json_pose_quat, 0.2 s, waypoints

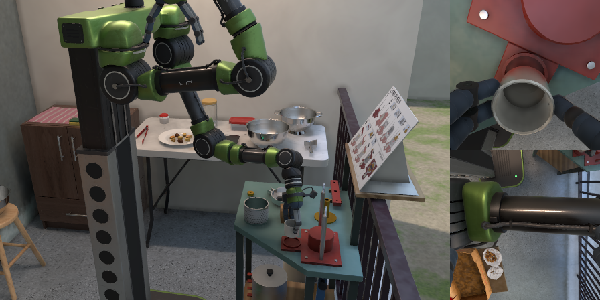R 237 -245 1569, 0 0 -100, 100 0 0, 126, tips 0 -75 146, 12 74 147, -12 74 147. L 573 -37 890, 0 1 -100, 35 -93 -1, 47, tips 0 32 145, 12 -32 146, -12 -33 146. Base. Camera 607 -1381 1762, -18 90 -40, 98 20 -1
{"right": {"position": [0.237, -0.245, 1.569], "rotation": [0.001, -0.707, -0.707, 0.001], "gripper": 0.126, "thumb": [0.000, -0.075, 0.146], "index": [0.012, 0.074, 0.147], "middle": [-0.012, 0.074, 0.147]}, "left": {"position": [0.573, -0.037, 0.890], "rotation": [0.006, -0.984, -0.180, -0.001], "gripper": 0.047, "thumb": [0.000, 0.032, 0.145], "index": [0.012, -0.032, 0.146], "middle": [-0.012, -0.033, 0.146]}, "base": [0.000, 0.000, 0.000]}

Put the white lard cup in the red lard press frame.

{"right": {"rotation": [0.000, -0.707, -0.707, 0.000]}, "left": {"position": [0.573, -0.037, 0.870], "rotation": [0.006, -0.983, -0.183, 0.000], "gripper": 0.033, "thumb": [0.000, 0.016, 0.141], "index": [0.012, -0.020, 0.144], "middle": [-0.012, -0.019, 0.143]}}
